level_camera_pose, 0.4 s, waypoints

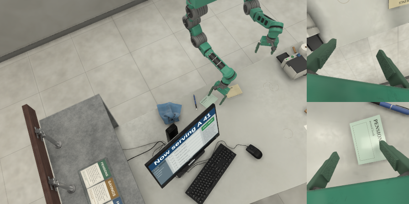R 274 1923 926, -39 84 -38, -70 0 72, 104. L 637 1719 1198, -8 100 -6, -99 -7 15, 104. Base. Camera 1963, -10 90 43, 99 11 0
R569981482461584462430500572104 L659930549492600494401493515104 B500500500

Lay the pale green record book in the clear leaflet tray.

R558980481461584462430500572104
